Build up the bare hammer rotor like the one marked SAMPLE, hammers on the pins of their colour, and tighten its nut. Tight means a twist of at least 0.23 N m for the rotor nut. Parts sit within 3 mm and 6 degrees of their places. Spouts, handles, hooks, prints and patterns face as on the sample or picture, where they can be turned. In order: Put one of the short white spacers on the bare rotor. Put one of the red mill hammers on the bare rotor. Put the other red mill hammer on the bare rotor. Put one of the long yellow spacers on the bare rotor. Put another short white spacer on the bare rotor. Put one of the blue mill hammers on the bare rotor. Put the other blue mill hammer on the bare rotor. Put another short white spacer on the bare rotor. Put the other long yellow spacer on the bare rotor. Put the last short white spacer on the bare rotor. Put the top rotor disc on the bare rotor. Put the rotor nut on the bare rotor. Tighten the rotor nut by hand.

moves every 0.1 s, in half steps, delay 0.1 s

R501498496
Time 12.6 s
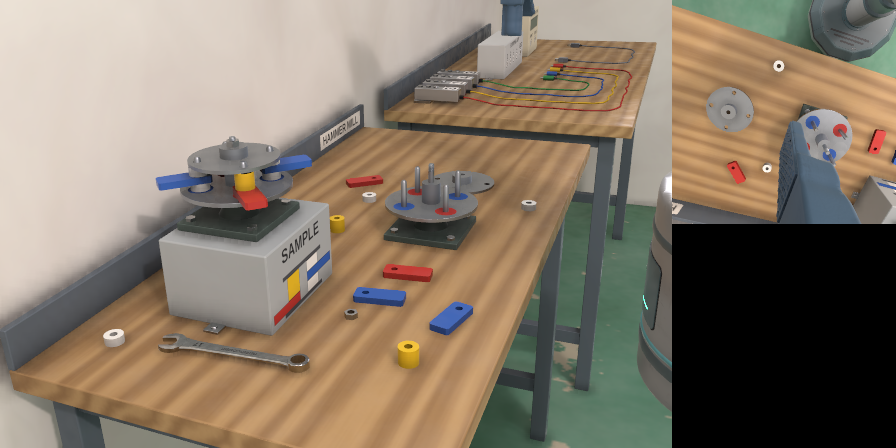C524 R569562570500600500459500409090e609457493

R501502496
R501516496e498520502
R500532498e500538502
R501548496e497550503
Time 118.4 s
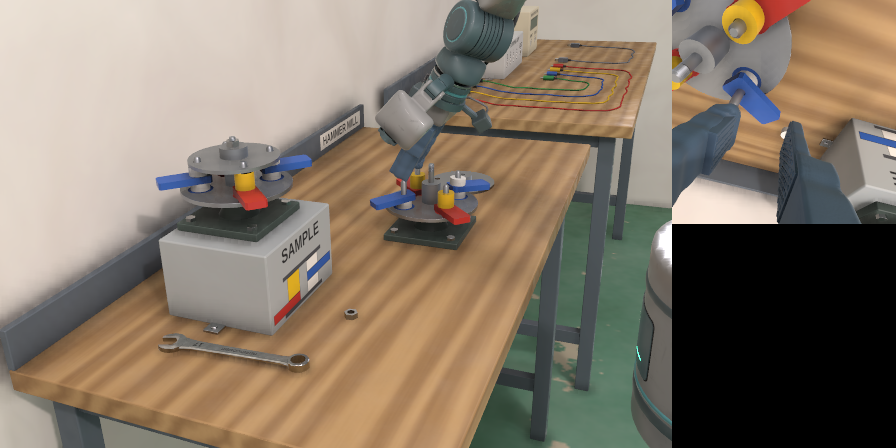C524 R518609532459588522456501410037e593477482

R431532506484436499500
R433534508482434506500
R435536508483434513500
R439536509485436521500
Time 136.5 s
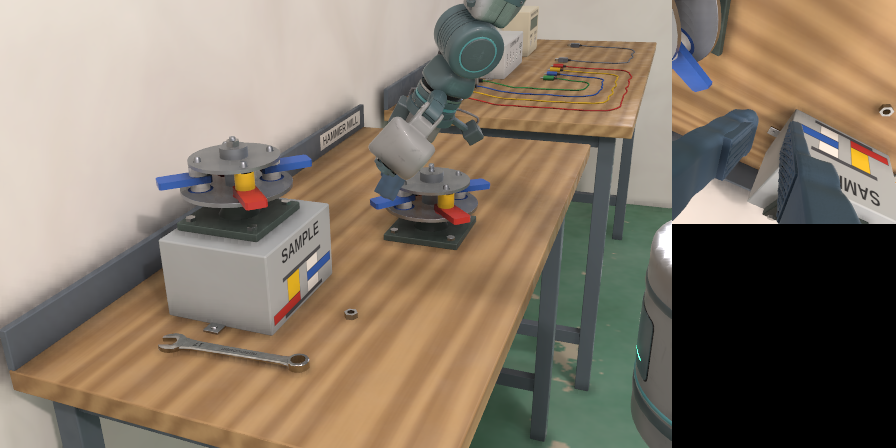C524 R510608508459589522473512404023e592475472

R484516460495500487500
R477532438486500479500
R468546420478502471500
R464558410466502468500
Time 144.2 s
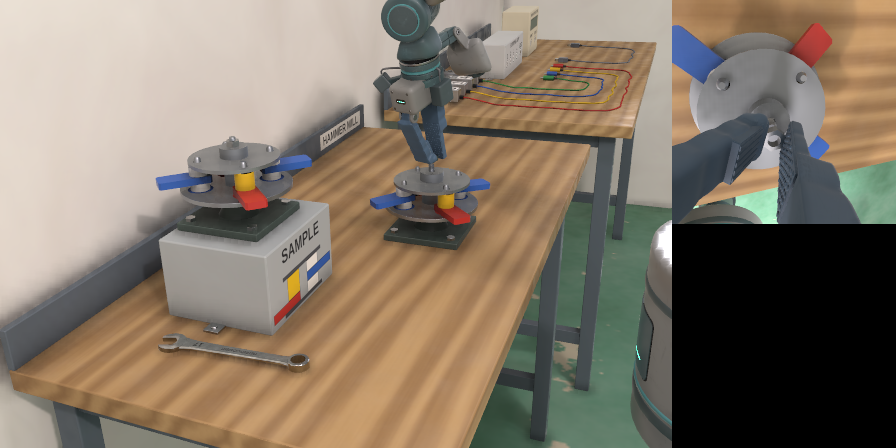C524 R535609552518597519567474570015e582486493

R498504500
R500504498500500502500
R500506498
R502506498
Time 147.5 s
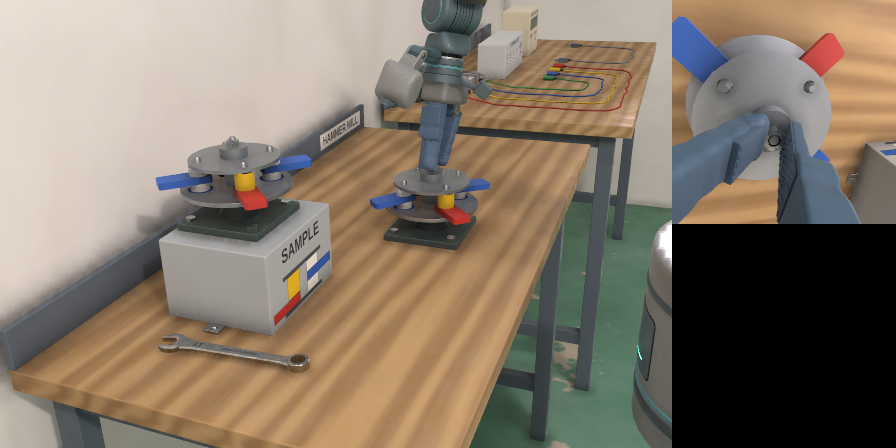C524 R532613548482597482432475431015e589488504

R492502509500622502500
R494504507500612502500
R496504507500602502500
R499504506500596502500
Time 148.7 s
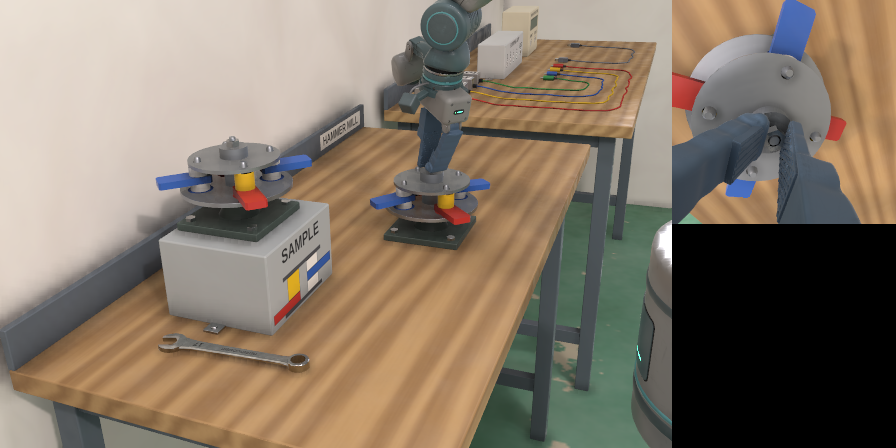C524 R532613552490597524461474588015e588482492

R500504500500508500500
hold
hold
R498500500500500502510
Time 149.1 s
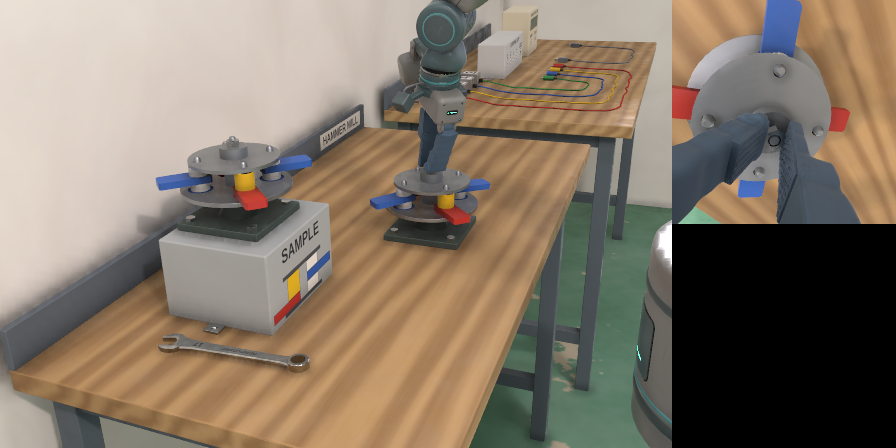C524 R532613553494597525474474593015e588483492

R498494502500498500500
R498488502502486500500
R500486498502472500500
R499488494502448502500
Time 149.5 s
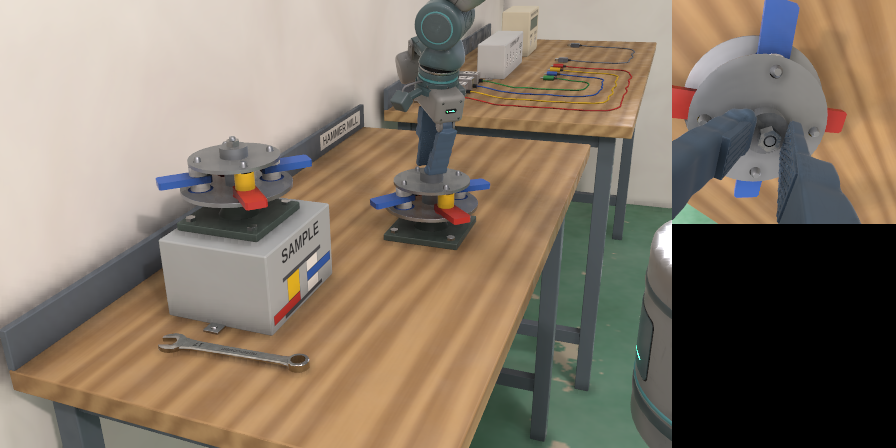C524 R531612553493597525470474592025e588482492

R495492493500428500500
R495496493500418500500
R495498493500416500500
R495498493502416502500
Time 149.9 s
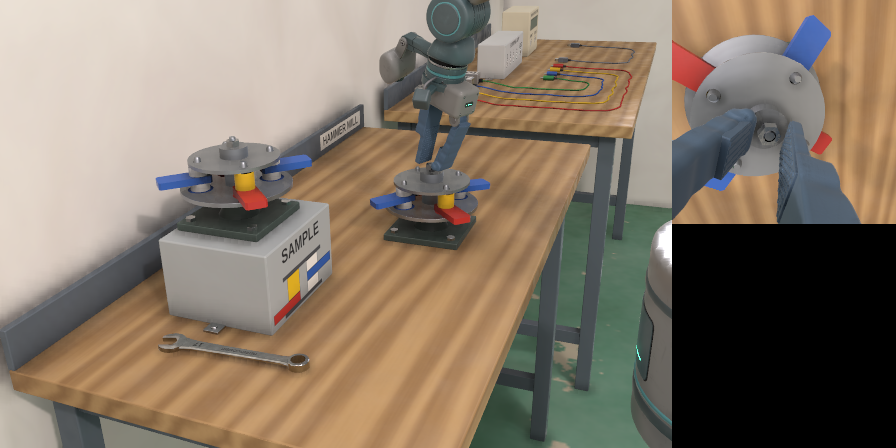C524 R531611552484597521439474575025e591481492

R496498491502414502500
R498498489500412502500
R499498487500406502500
R501496488500394502500
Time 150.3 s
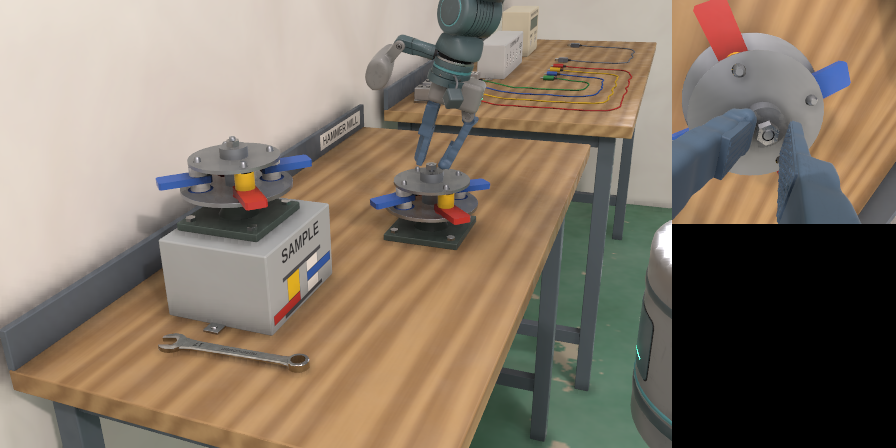C524 R530611551474596506406473521025e593482496

R503496486500382502500
R505498487500376502500
R507498487500376502500
R511498488498376500500
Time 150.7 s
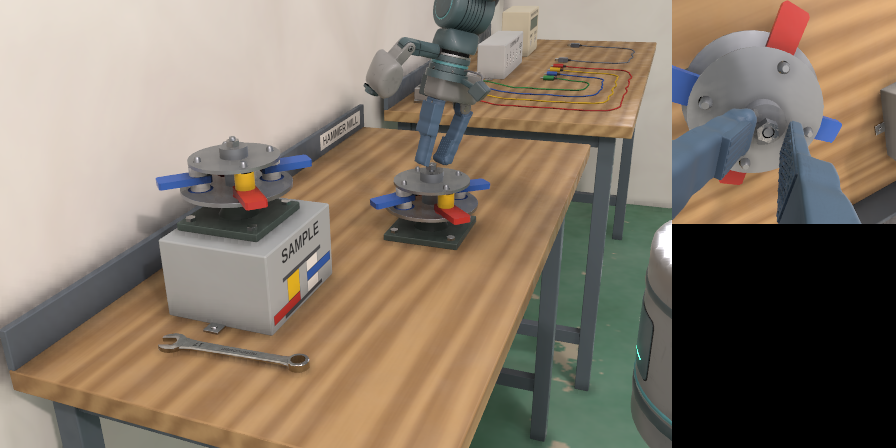C524 R530611549476596485420472448025e591486502

R514498491498376500500
R514498493498376500500
R515498495498378500500
R515496497500378498500
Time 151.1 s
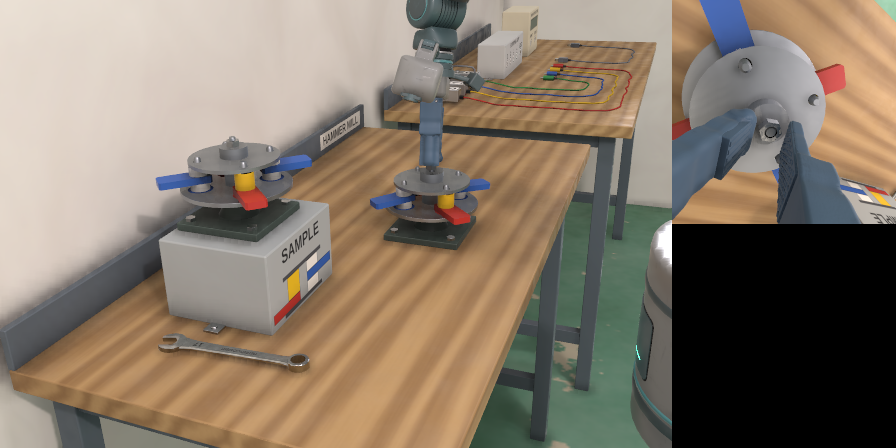C524 R532611547496596471489471405025e585492507

R514498501500378498500
R511498504498376498500
R511498506498376498500
R509496508500378498500
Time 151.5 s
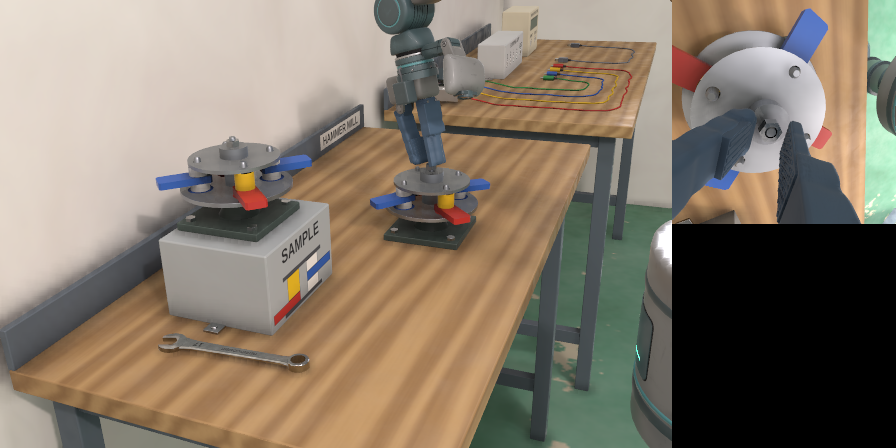C524 R535611548520595478565470430025e578495506

R506496510500378498500
R504498511502378498500
R499498512502380498500
R498496510502390498500
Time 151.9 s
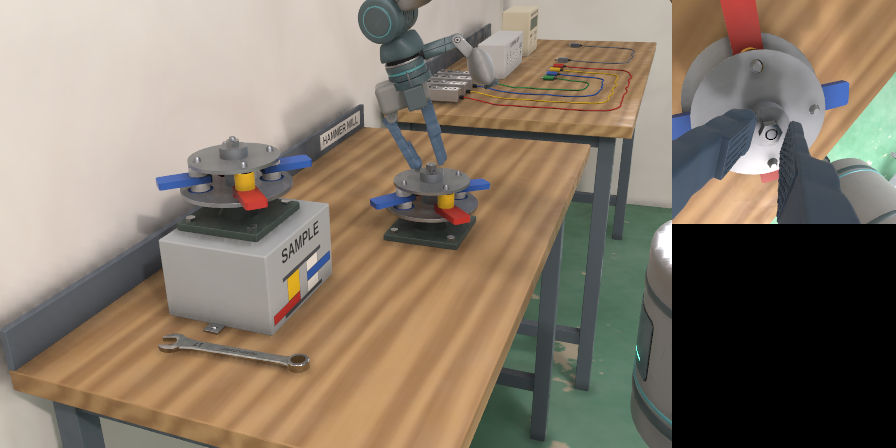C524 R536611551531595501595469505025e576493500

R496498507502406498500
R497504503502432498500
R498510502502458498500
R500510500500482500500
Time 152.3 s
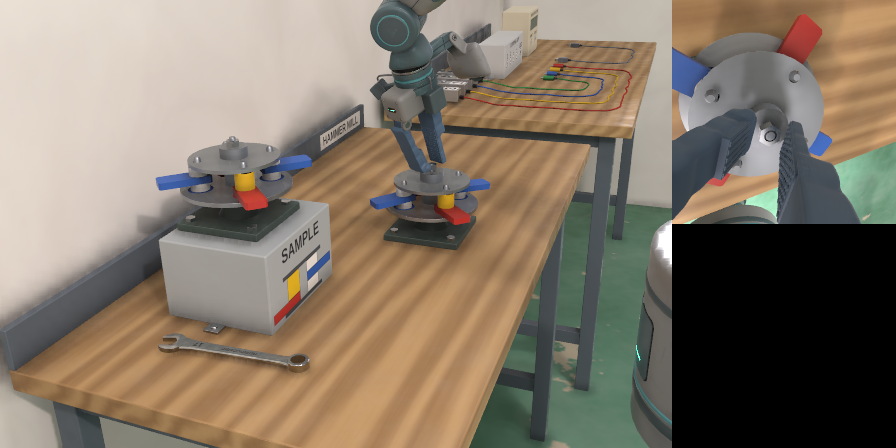C524 R535611552524595521571468562025e578489494

R500508498500496500486
R501504496
hold
hold
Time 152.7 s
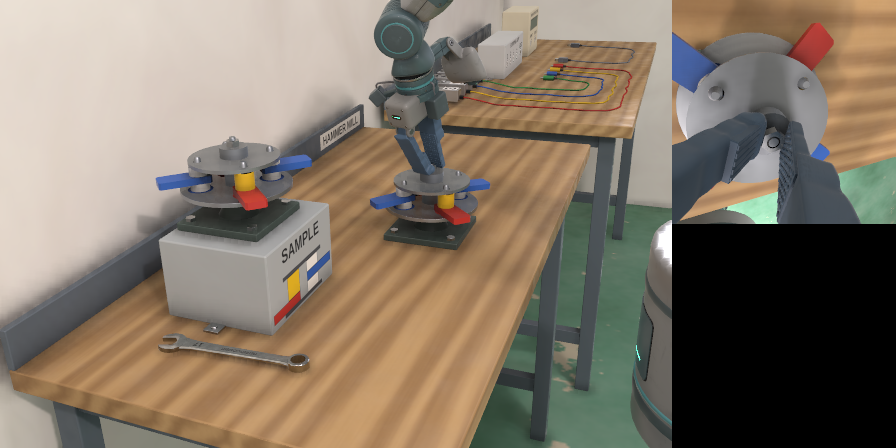C524 R535613553523594523566467568016e578489494

hold
R501498496500500502494
hold
hold
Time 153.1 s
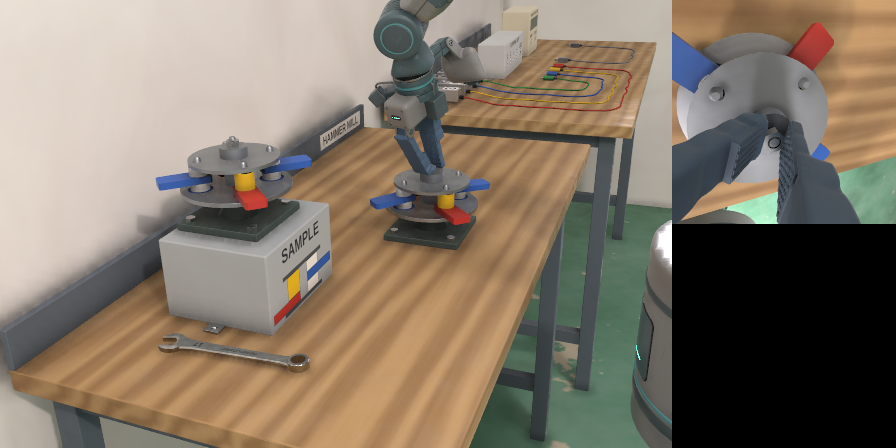C524 R535613553523594524566467568015e578489494

R501498496500512500500
R503498495500530500500
R504498493500558500500
R504498489500582502500
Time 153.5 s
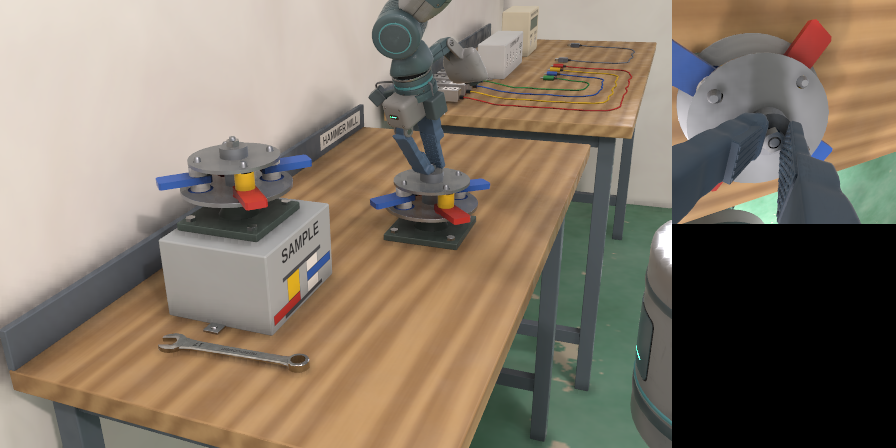C524 R535613552524594522569467565015e577490494

R505498487500602502500
R503498484500616500500
R499498484500622500500
R496498483500624500500
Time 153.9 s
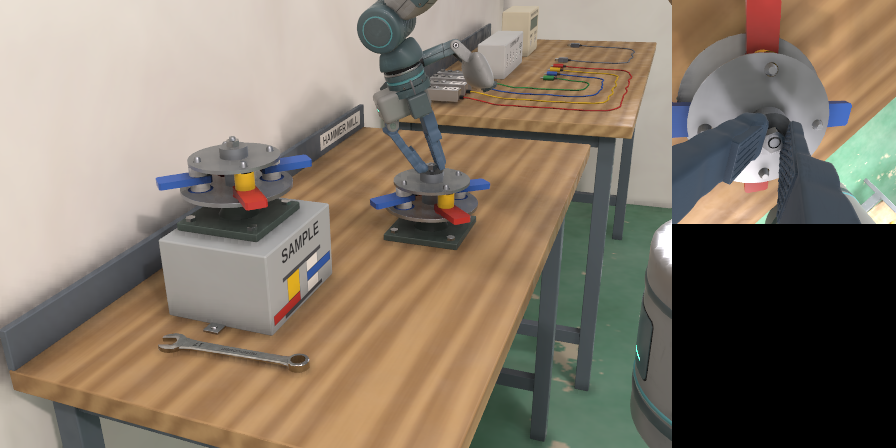C524 R536613551532595505593467514015e574495501

R494498482502624500500
R491498484502624500500
R488498487500624502500
R486498489500624502500
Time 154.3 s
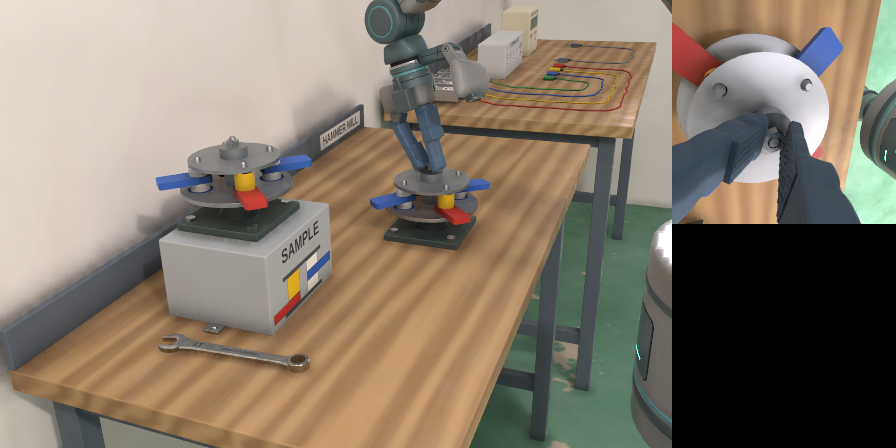C524 R535613549523595476564467430015e576498508

R484498490500624502500
R483500494500624500500
R482500498500624500500
R484500501500622502500
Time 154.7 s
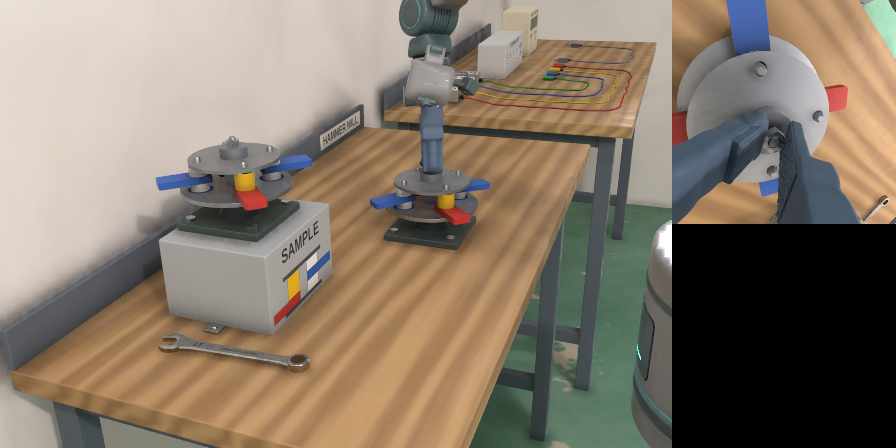C524 R534613548500595467498467405015e584494509

R483500503502622502500
R485500505502624500500
R488500508500624500500
R490500510500622502500
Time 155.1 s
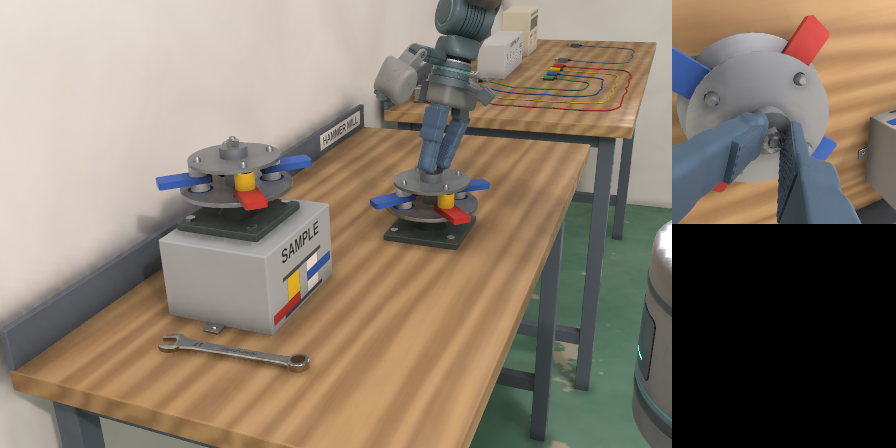C524 R531613549473595483420468448015e591487504

R494500509500608502500
R496500507500594502500
R498500508500584502500
R499500506500576502500
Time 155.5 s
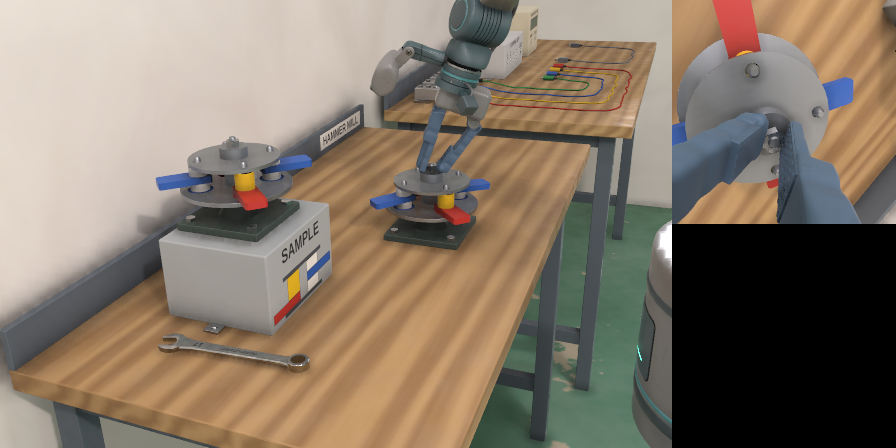C524 R531613551469595506407468518015e593482497

R499500506500568502500
R501500504500562502500
R501500504502562502500
R503500505502562500500
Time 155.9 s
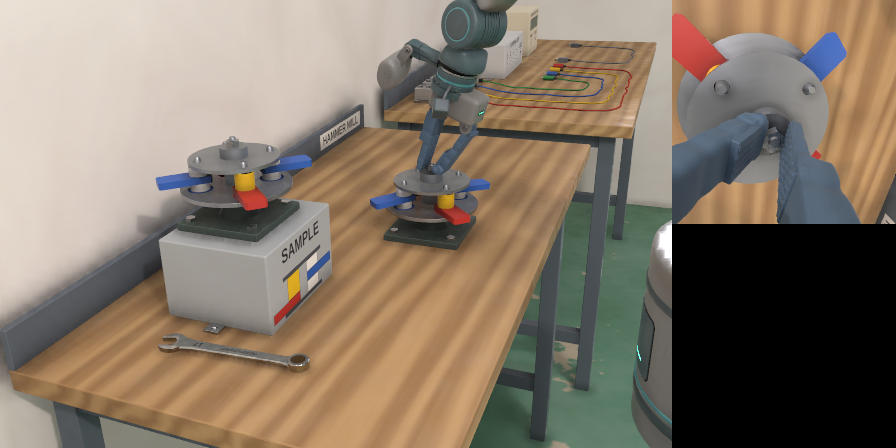C524 R531613552476595521427468560015e592481493

R503500503500562502500
R503500503500560502500
R503500503500550502500
R504500501500536500500
